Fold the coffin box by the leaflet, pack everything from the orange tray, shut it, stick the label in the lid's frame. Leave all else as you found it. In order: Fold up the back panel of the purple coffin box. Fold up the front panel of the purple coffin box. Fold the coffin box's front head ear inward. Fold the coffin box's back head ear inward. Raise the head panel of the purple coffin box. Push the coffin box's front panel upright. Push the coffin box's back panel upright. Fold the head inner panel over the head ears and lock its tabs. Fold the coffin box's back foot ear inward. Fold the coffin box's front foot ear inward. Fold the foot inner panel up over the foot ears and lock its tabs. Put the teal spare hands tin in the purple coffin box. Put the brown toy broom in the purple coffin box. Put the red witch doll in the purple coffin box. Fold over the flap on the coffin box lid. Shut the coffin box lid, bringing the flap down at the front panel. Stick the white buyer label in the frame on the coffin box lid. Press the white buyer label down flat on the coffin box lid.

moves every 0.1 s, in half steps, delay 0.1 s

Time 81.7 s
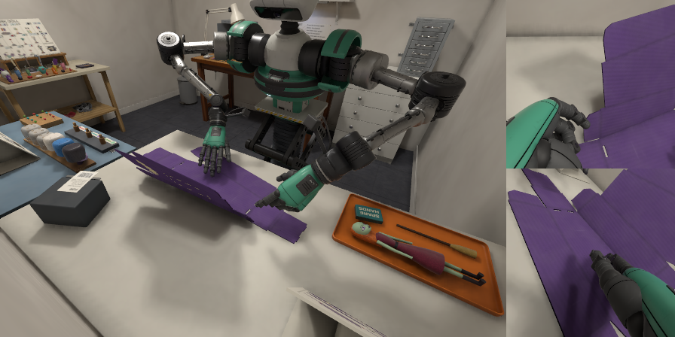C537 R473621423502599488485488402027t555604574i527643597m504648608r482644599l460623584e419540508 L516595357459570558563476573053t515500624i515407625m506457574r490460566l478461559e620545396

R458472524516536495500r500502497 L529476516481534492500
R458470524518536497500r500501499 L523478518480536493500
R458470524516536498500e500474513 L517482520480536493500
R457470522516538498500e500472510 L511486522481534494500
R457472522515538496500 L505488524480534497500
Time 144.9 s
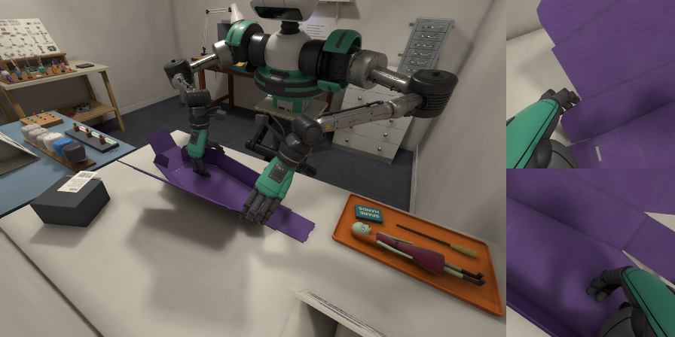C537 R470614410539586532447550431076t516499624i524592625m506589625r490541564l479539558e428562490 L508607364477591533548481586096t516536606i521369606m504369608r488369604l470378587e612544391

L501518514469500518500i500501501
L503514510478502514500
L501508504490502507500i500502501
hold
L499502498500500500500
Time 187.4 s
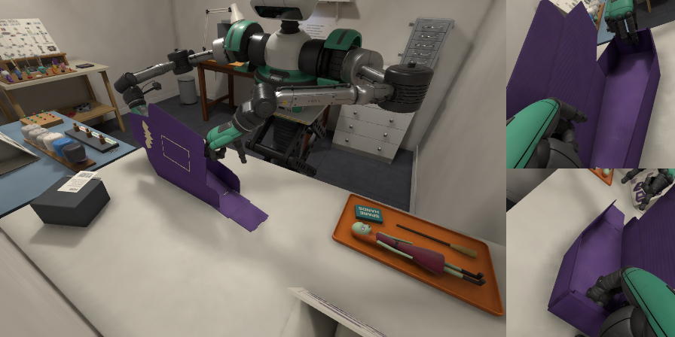C537 R411609440501600501574500433031t515524625i524570626m507570626r490540567l479539560e420558531 L482591383497599515600502505071t515512623i515395624m506456574r490460566l479461559e591539384

R496442498 L506500488513464498500
R513420488501502502500 L504500489514466499500
R541426467501506502500 L502500493510476500500
R565454449504510502500e495488476
R581478438505514504500 Le500492500
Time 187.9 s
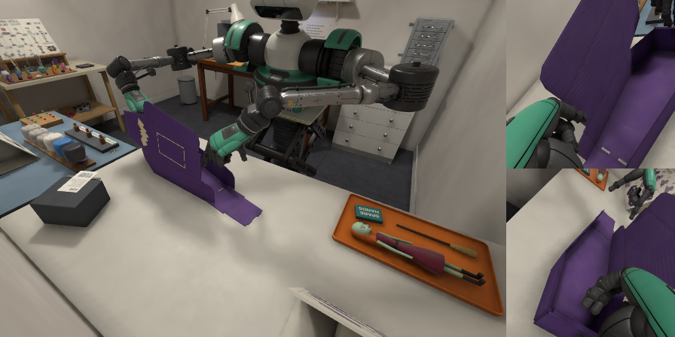C537 R416594436500600502572501430031t515524625i524570626m507570626r490540567l479539560e419555528 L483591381493597524595499531071t515512623i515395624m506456574r490460566l479461559e593539384

R578486437504514505500
R552494459501510502500
R522498483
R503500500
hold
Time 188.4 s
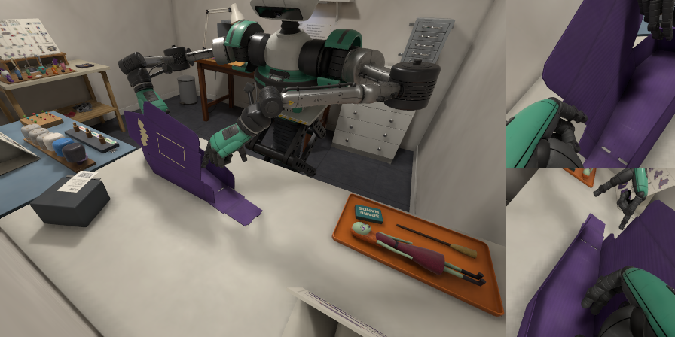C537 R427592427498600504567504426031t515524625i524570626m507570626r490540567l479539560e419555523 L483591381493597524595499530071t515512623i515395624m506456574r490460566l479461559e593538384

hold
hold
hold
L504498502
hold
L504498502
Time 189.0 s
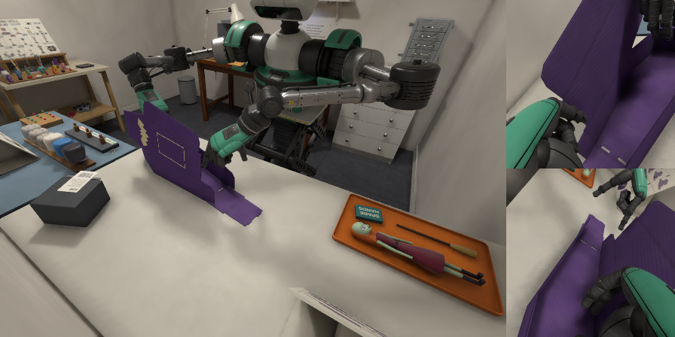C537 R427592427498600503567504426031t515524625i524570626m507570626r490540567l479539560e419555523 L483591381493597524595499530071t515512623i515395624m506456574r490460566l479461559e594538385

hold
hold
hold
R500500500
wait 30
R512506493500498500500t500495500i500505500m500505500 L508508487505488504500
R525510484t500490500i500510500m500510500 L514518475513474508500
R534514479500498500500t500485500i500515500m500515500 L519526468518468511500
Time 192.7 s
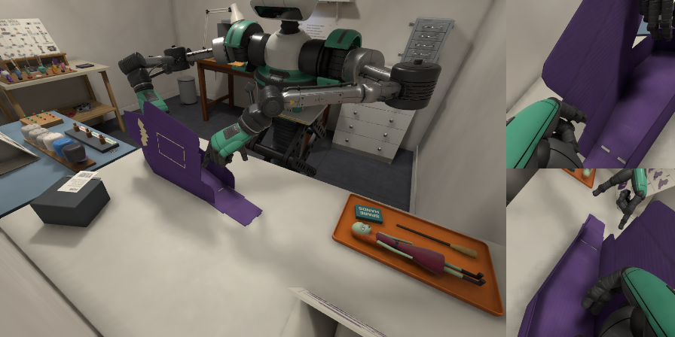C537 R428593426498600503567504426036t515521625i524572626m507572626r490540567l479539560e419555522 L484592380491596526594500535071t515512623i515395624m506456574r490460566l479461559e596539385

R533512478500498500500t500483500i500517500m500517500 L519526468517468512500
R533514481500496500500t500484500i500515500m500515500 L519524471517468512500
R532514479 L517524472517466512500
R532514479500498500500 L516524471518466511500
R532514479500498500500 L517524470518468511500
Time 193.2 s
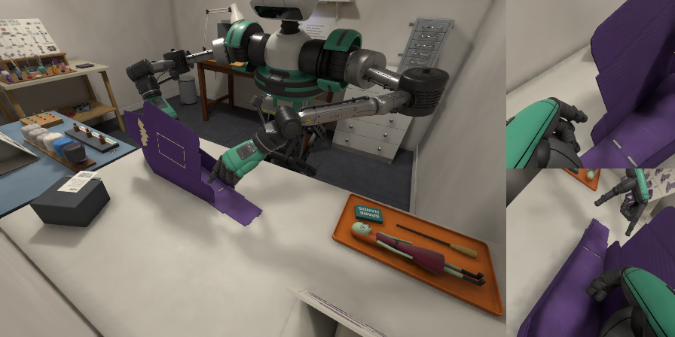C537 R436597421498600504569504428079t515500625i524594626m507594626r490540567l479539560e420558516 L488598372472589535580502560071t515512623i515395624m506456574r490460566l479461559e604543387

R532514479500496500500 L517524470516468511500
R531512482 L517524472516468511500
R520508487 L511514484510480507500
L505506494
hold
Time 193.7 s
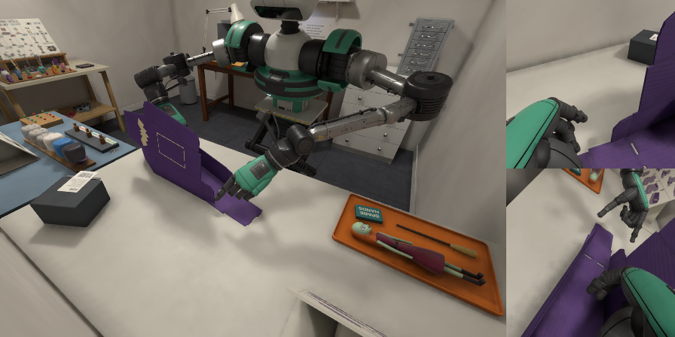C537 R443600416498600504570504429080t515499625i524594626m507594626r490540567l479539560e421560512 L491603366456582537564499577071t515512623i515395624m506456574r490460566l479461559e608545389

hold
hold
hold
L498498501
hold
hold
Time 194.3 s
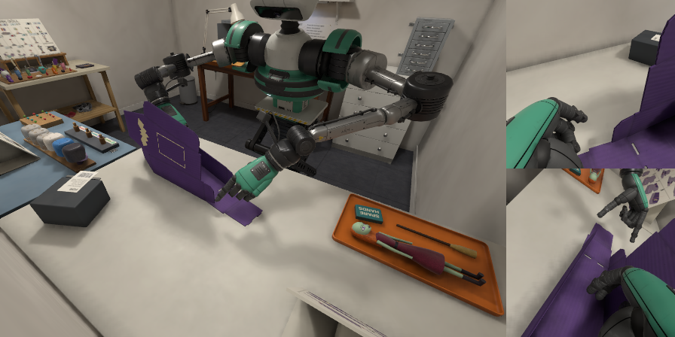C537 R443600416498600504570504429080t515499625i524594626m507594626r490540567l479539560e421560512 L491603366457582537564499577071t515512623i515395624m506456574r490460566l479461559e607545389

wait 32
R501506502 L498500501
R498538504 L493508508500498500500e492496496
R496574505500502500500e504520512 L486516515
R495588506e506524511 L481522522
R495576504498502501500e506520508 L480520523
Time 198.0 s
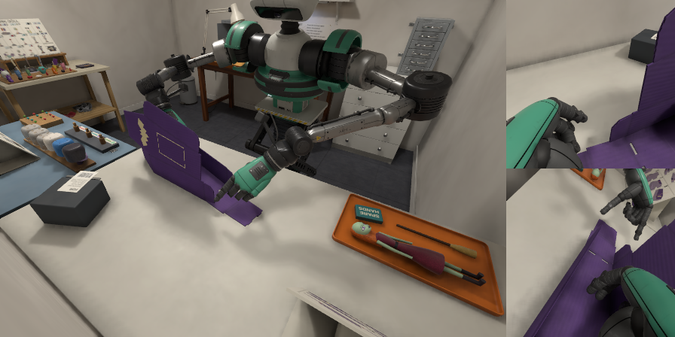C537 R442611417498600504570504428080t515499625i524594626m507594626r490540567l479539560e422563514 L488605369456582537564499577071t515512623i515395624m506456574r490460566l479461559e605545388

R497558502498502501500 L481520524
R500540500 L480516523
R503532500 L475510523
R501536504 L477506522
R498536504m499503501 L493504530
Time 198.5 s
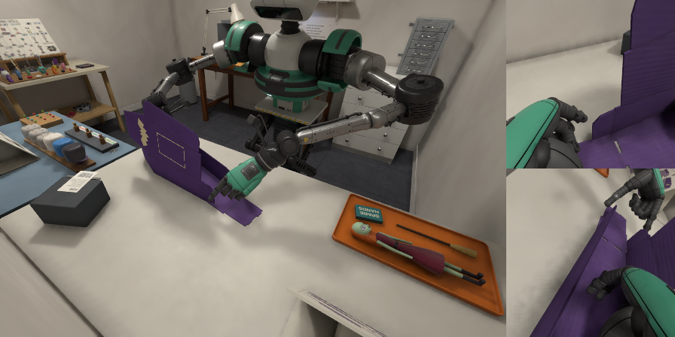C537 R442619417499600501569502428079t515499625i524593626m507592624r490540567l479539560e423566515 L483609374456582537564499577071t515512623i515395624m506456574r490460566l479461559e600548386

Ri500501499 L512502533
Rm499504501 L517500540
L506502545
Rt500502500m499506502 L487502547
Ri500502500m498506502 L473500540i501503501
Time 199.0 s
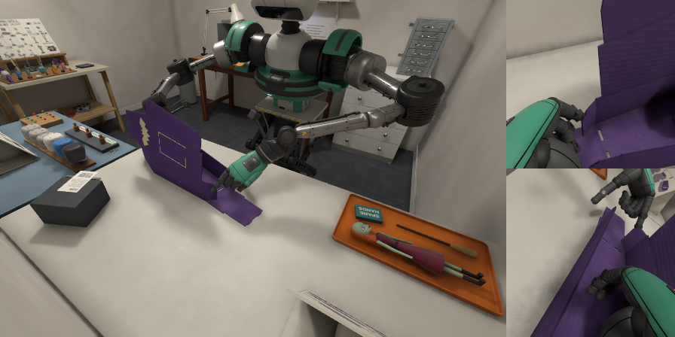C537 R442619417499600500569500428080t515498625i524593625m507591624r490540567l479539560e423566515 L485609385456582536563499578073t515512623i514392622m506456574r490460566l479461559e604550388

Rm498507502 L463500535i502504502
Rm498507503 L461502529e466504491
Rt500503500i500502501m498508503 L472502519
L488502504i504501501
Rm498509503 L512504483i504499500r500500503
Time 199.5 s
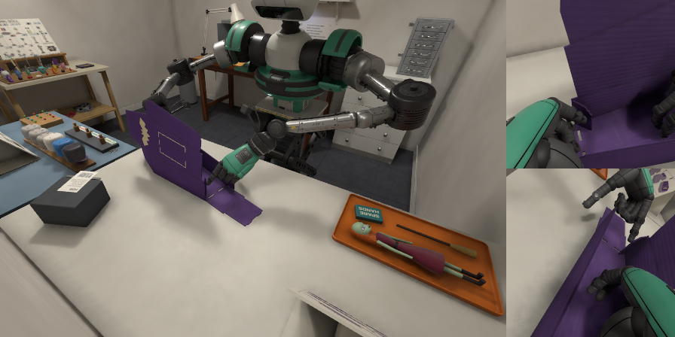C537 R442619417499600499569500428079t515498624i523593626m507591624r490540567l479539560e423566515 L480609390456582536563499578070t515512623i514397624m506456574r490460564l479461559e599551386

Ri500503500m498510503 L531504462
Rm498510502 L526504438i502498499
Ri501502499m498510502 L505504429i500496499
Rt501502500i500499499m498511502 L479504431i498496498
L463504440r500500499e460490487
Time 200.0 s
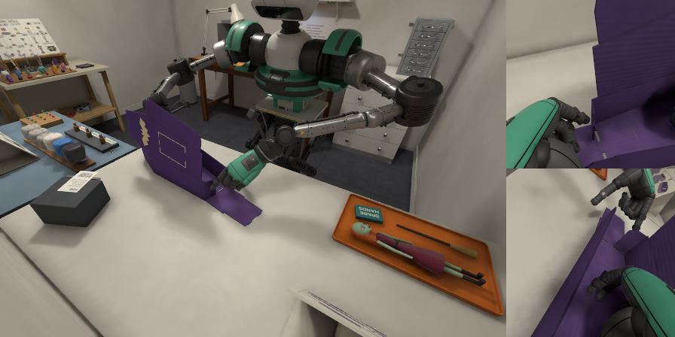C537 R442619417499600499569500428080t515499624i524596625m506592625r490540567l479539560e423566515 L483609378456582537564499577070t515512623i517397625m506456574r490460567l479461559e601549387

Rm498512502 L454504455
L449504468
Rt501502501 L448502487t501498501
Rm498513502 L446502505
L452504519t504492503
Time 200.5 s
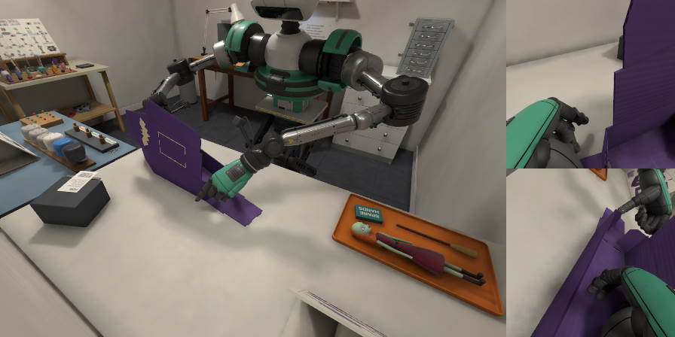C537 R442619417499600499569500428079t515499624i523595625m506592625r490540567l479539560e423566515 L472609372457582537564499577075t511518621i515399625m506456574r490460566l479461559e589548384

R500534503m498514502 L457504527t506491504
Rm498515502 L471504521t507491504
L489504508t509494503
L526504481t508498501e524490502
Rm497515502 L554504462500500500500t506501500
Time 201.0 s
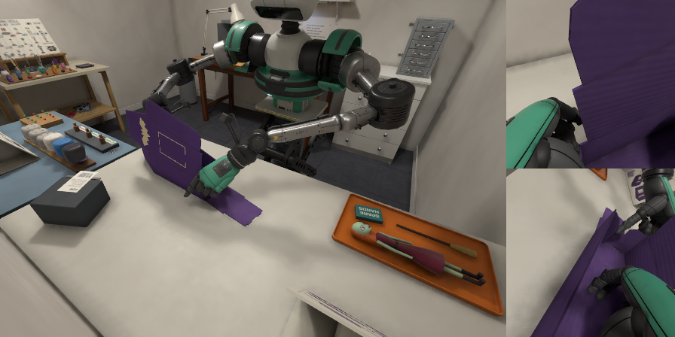C537 R442619417499600499569500428079t515500625i523595625m506593625r490540567l479539560e422566516 L468609375457582537564499577064t517506625i515399625m506456574r490460566l479461559e586549384

Rt501501500 L562498456495508496500t503503499
L554496465492520493500t500504499
L536492478487530490500t497504499
Rt502500500m498515501 L525490484484534489500t496503499
Rm498516501 L522490489484536489500
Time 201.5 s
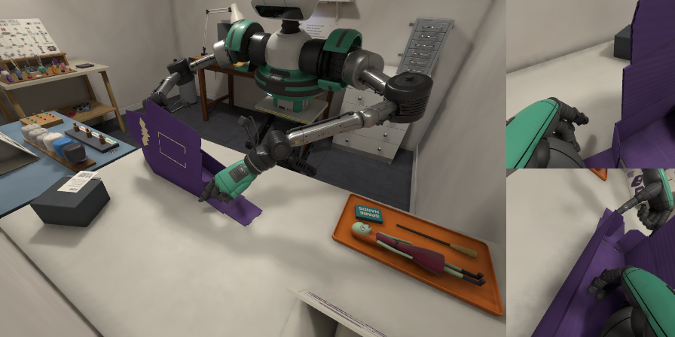C537 R442619417499600499569500428079t515500624i523595625m506593625r490540567l479539560e423566516 L481607369468587536576502565069t517511623i515399625m506456574r490460566l479461559e595545385

L522488489484536489500
L522490489483536488500
L520488487482538489500t499500500
Rt502499500 L520492487483538490500
Rm498517501 L519496488484538492500
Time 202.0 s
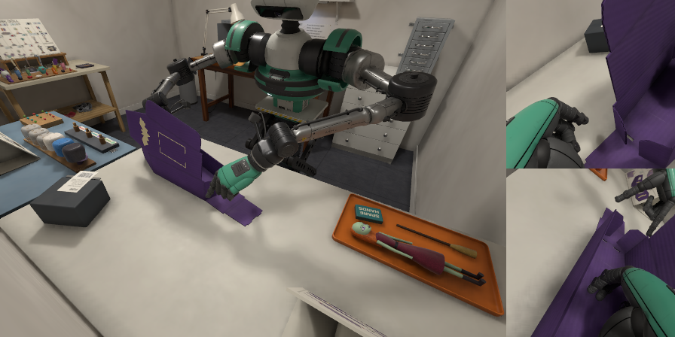C537 R442619417499600499569500428079t515500624i523595625m506593625r490540567l479539560e423566516 L487604367485594530591502541070t515512623i515399625m506456574r490460566l479461559e595545385

L517500490486538495500
L517506490487538500500
L514510489490538503500e500508500
L513514488490540507500e497510500
Rt502498500m498518500 L512516489492540509500
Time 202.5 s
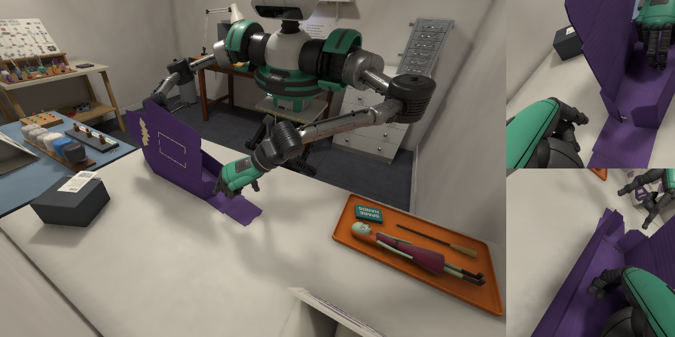C537 R442619417499600499569500428079t515500624i523595625m506593625r490540567l479539560e422566516 L493604365494597522600504509070t515512623i515399625m506456574r490460566l479461559e595547385

L512516489492540509500
L514516489492540509500
L514516489492540509500
L513516488492538509500
L512516489490538507500
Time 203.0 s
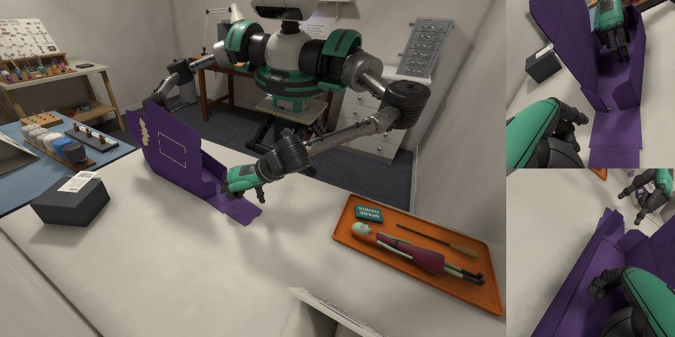C537 R442619417499600499569500428080t515500624i523595625m506593625r490540567l479539560e422566516 L496607363493599516596511474070t515512623i515399625m506456574r490460566l479461559e593551385

Rm497518500 L512518489492540506500
Rt501498500 L513516488493540508500
L513516488492538509500
L512516489492536509500e482502499
L507512492495524504500e486498498
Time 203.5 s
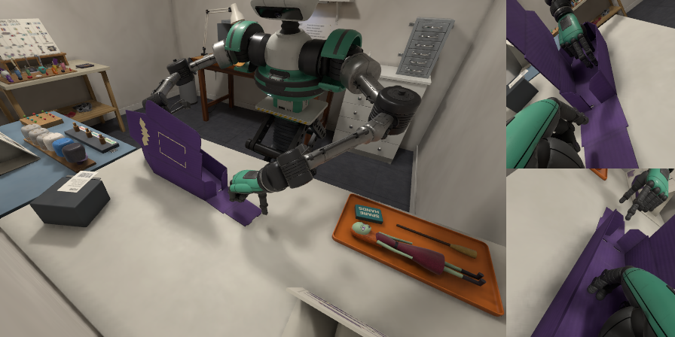C537 R442619417499600499569500428080t516499624i523595625m506594625r490540567l479539560e422566516 L500611361490599510581514443070t515512623i515399625m506456574r490460566l479461559e589554385

hold
Rt500498500
Rt500499500
Rm499513501 L499502496500500500500
Rm499510501
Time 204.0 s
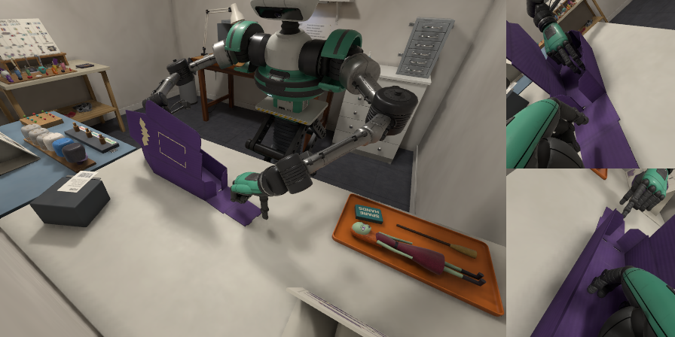C537 R442619417499600499569500428085t516498624i523594625m505601624r490540567l479539560e422566515 L501611360490599509577514437070t515512623i515399625m506456574r490460566l479461559e588554385

Rt499505501i500497501m501499502r500500499
Rt499513501i500493501m501490501r500500497l501501498
Rt500521501i500490501m501485501
Rt500522501i499490501m501485501r500500497l501500497
Rr500500497l500500497
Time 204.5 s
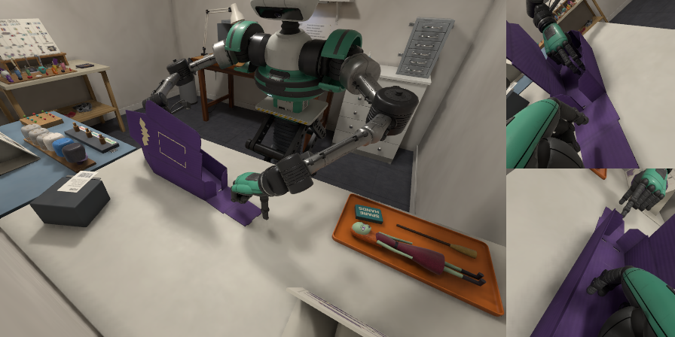C537 R443619416499600500569501427077t516503625i524592625m506598625r491540563l479539557e423566515 L501611360490599509576514437070t515512623i515399625m506456574r490460566l479461559e588554385

Rt500519500m501488501
Rr500500497l500500498
Rm500490500r500500497l501501498
hold
Rm500491500r500501497l500501498
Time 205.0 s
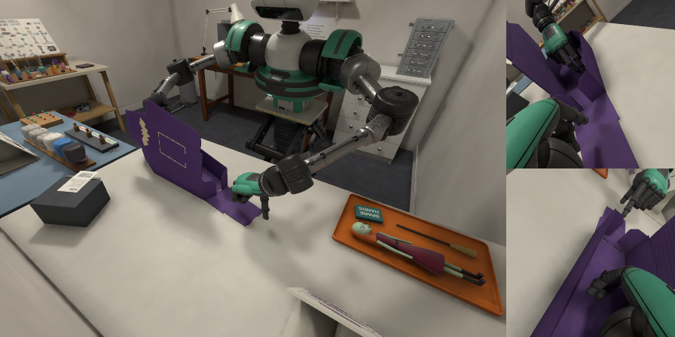C537 R443619417498600501569502428064t515511625i523592626m506590624r491540559l479540554e423566514 L501611360490599509576514437070t515512623i515399625m506456574r490460566l479461559e588554385

Rt500504500i500495501m500497501l500500498 Lt500495501i500505500
Rt500499500i500496501m500501501r499501498l500500498 L496504498t500489501i500510500
Rt500495500i500498500m500503501r499501499l500501498 L498506497t500489501i500510500
Rt500493500i500499500m500504501r499502500l500501499 Lt500489500
Rt500492500m500505501r500501501l500500501 Lt500490494i500505493
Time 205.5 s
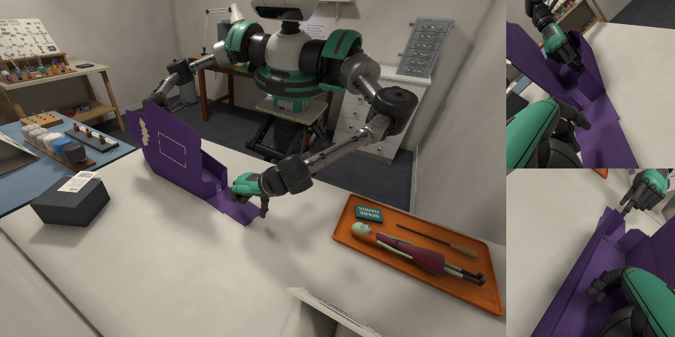C537 R443619417498600501569502428062t515512625i523592625m506587625r490542557l479541551e423566514 L501612360490599509576514437050t515498624i515410626m506456574r490460566l479461559e588554385

Rt500491500i501500500r500500502l500499502 L498504497t500495497
Rt500490500m500506501r500499503l500499503 Lt500496494i500503494
Rt500489500i501501500r500499503l501499503 L498506497t500492500i500507499m500500499
Rr500500503l501500503 Lt502499498i500500499m499500500
Rm500507501r500500503l501500503 L498504497t500500498
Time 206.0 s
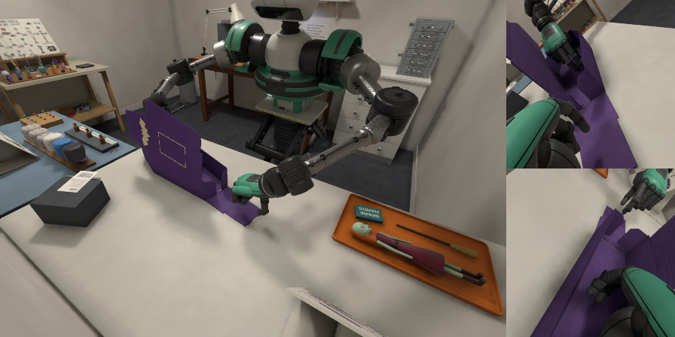C537 R443619417498600501569502427062t515512625i523592625m506587624r490541561l479540555e423566514 L501612360490599509576514437037t516489620i515418619m506456574r490460566l479461559e588554385

Rt500488499 L498504497t499503498m500500501
Rr500499502 Lt498501498
Rl500499501 L498506497
L499506496
Rr500500501
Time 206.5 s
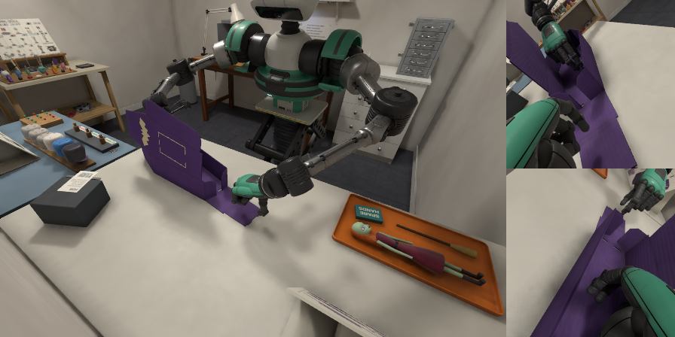C537 R442619417499600500569501427071t515505625i523593625m506588624r490540564l479539558e422566515 L502613360490599509576514437041t515492617i515415619m506456575r490460566l479461559e588555385

Rl500500501
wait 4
L495504496
L495506496
hold
hold
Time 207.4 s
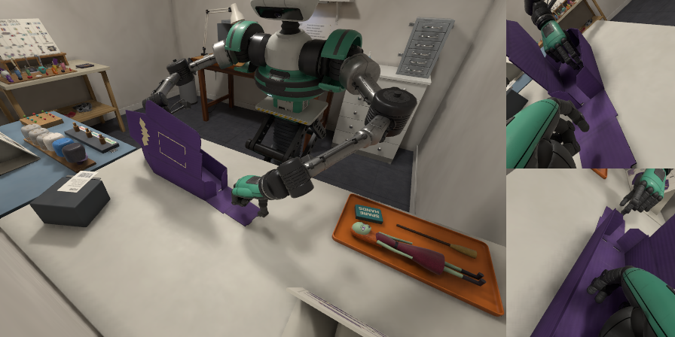C537 R442619417499600500569501427071t515505624i524593625m506588624r490540565l479539559e422566515 L502613359490599509576514437041t515492617i515415619m506456575r490460566l479461559e587555385

hold
L498524497
L499542498
L497548500
L497532500
L497520500
